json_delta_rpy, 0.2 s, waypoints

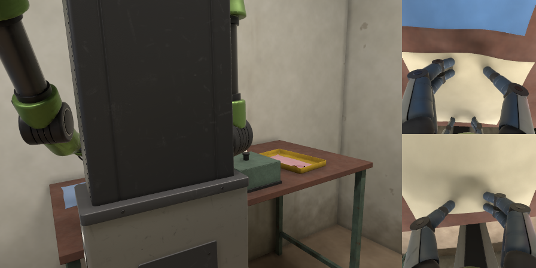R 366 -10 17, 0 0 -100, -1 -100 0, 51, tips 0 -35 146, 12 34 147, -12 34 146. L 563 -13 18, 0 1 -100, -2 -100 -1, 52, tips 0 35 145, 12 -34 147, -12 -34 147. Base. Camera -542 132 474, 88 -42 -20, -44 -90 -4

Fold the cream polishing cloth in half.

{"right": {"position": {"x": 0.3, "y": -0.5, "z": -3.5}, "rotation": {"roll": -0.4, "pitch": 0.1, "yaw": -0.1}, "grip": 0.27, "thumb": {"thumb_x": 0.0, "thumb_y": 14.0, "thumb_z": -3.0}, "index": {"index_x": 0.0, "index_y": -10.0, "index_z": -1.0}, "middle": {"middle_x": 0.0, "middle_y": -10.0, "middle_z": -1.0}}, "left": {"position": {"x": -0.5, "y": -0.3, "z": -3.8}, "rotation": {"roll": 0.1, "pitch": 0.0, "yaw": 0.0}, "grip": 0.26, "thumb": {"thumb_x": 0.0, "thumb_y": -15.0, "thumb_z": -3.0}, "index": {"index_x": 0.0, "index_y": 12.0, "index_z": -2.0}, "middle": {"middle_x": 0.0, "middle_y": 12.0, "middle_z": -2.0}}, "base": {"forward": 0.0, "left": 0.1, "turn_left": 0.0}}
